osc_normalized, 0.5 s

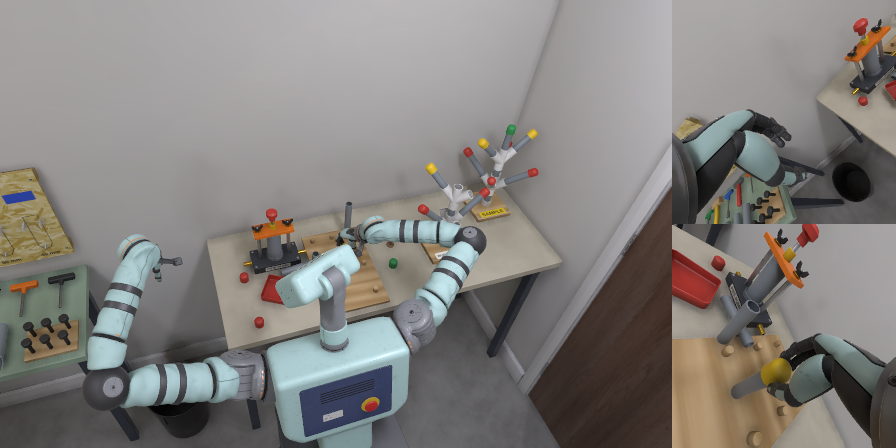R 547 -200 118, 8 -1 -100, 87 48 6, 19, tips 13 25 103, 21 60 105, 5 54 104. L 418 383 361, 0 0 -100, -100 0 0, 40, tips 12 -13 105, 20 -66 106, 5 -65 105. Base. Camera -509 231 1417, 65 -24 -72, -31 -95 3

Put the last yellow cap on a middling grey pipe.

[0.004, 0.003, 0.022, 0.000, 0.000, 0.000, 0.42, -0.031, -0.190, 0.077, 0.021, 0.144, 0.038, 0.001, 0.067, 0.013, 0.003, -0.001, -0.001, 0.000, 0.000, 0.000, -0.01, 0.000, 0.000, 0.000, 0.000, 0.000, 0.000, 0.000, 0.000, 0.000, 0.000, 0.000, 0.000]
